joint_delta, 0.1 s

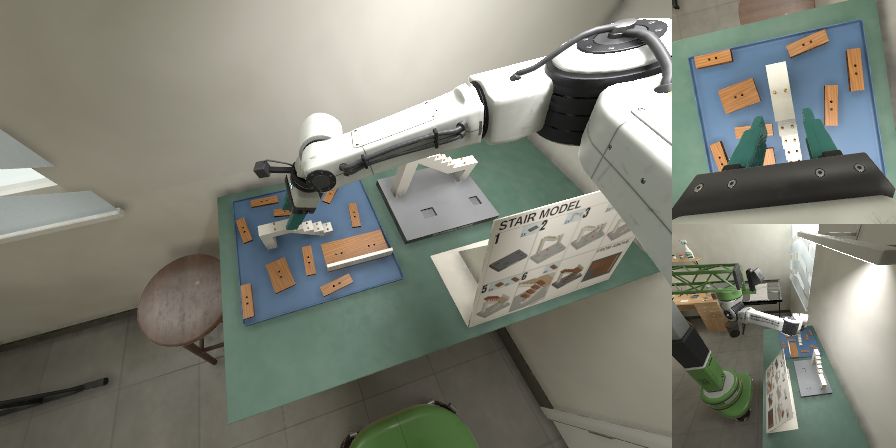R joints 32 86 -115 106 86 -44 164, 828 193 126, 1 41 -91, 100 -2 0, 48. Torso joints 568. Base. Head -17 60. Camera 506 175 612, 48 -15 -87, -29 -96 0

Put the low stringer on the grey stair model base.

R496495498495496501500500
